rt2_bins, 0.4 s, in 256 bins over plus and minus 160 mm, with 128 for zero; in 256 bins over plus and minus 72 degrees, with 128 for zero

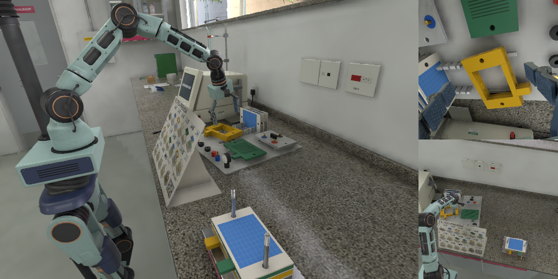R 658 110 144, 23 20 -95, -94 -21 -28, 118. Base. Camera 268 -865 498, 27 87 -41, 95 -32 -7

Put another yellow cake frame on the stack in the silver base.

0 138 185 88 110 149 136 36 128 128 128
